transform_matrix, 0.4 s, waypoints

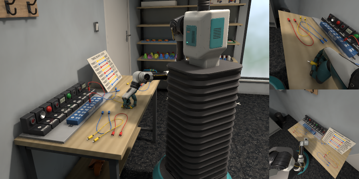R 363 -213 716, -2 24 -97, 100 6 0, 1, tips 18 35 105, 18 57 108, 6 45 63, -10 42 56, -22 41 52. Base. Camera 878 947 1307, -40 -85 -34, -90 44 -3
matrix: -0.057 0.998 -0.016 0.363 0.968 0.059 0.243 -0.213 0.244 -0.002 -0.970 0.716; gripper: 0.001; thumb: 0.018 0.035 0.105; index: 0.018 0.057 0.108; middle: 0.006 0.045 0.063; ring: -0.010 0.042 0.056; little: -0.022 0.041 0.052
base: 0.000 0.000 0.000

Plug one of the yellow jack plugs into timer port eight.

matrix: -0.064 0.998 -0.013 0.356 0.968 0.065 0.244 -0.207 0.244 0.003 -0.970 0.715; gripper: 0.002; thumb: 0.018 0.033 0.106; index: 0.018 0.059 0.108; middle: 0.006 0.044 0.063; ring: -0.009 0.041 0.057; little: -0.021 0.041 0.052
